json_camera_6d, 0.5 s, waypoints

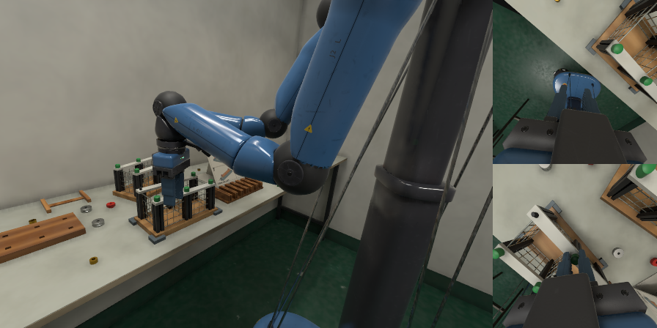R -277 49 801, -22 95 24, -33 -30 89, 17. L -187 85 574, -7 95 29, 19 -27 94, 32. Base. Camera 439, 7 -95 -30
{"right": {"position": [-0.277, 0.049, 0.801], "rotation": [-0.920, -0.115, -0.375, -0.326, -0.304, 0.895], "gripper": 0.017}, "left": {"position": [-0.187, 0.085, 0.574], "rotation": [-0.979, -0.119, 0.164, 0.191, -0.274, 0.943], "gripper": 0.032}, "base": [0.000, 0.000, 0.000]}

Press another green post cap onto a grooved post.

{"right": {"position": [-0.277, 0.044, 0.799], "rotation": [-0.921, -0.110, -0.373, -0.326, -0.304, 0.895], "gripper": 0.000}, "left": {"position": [-0.186, 0.085, 0.573], "rotation": [-0.979, -0.120, 0.164, 0.191, -0.274, 0.943], "gripper": 0.032}, "base": [0.000, 0.000, 0.000]}
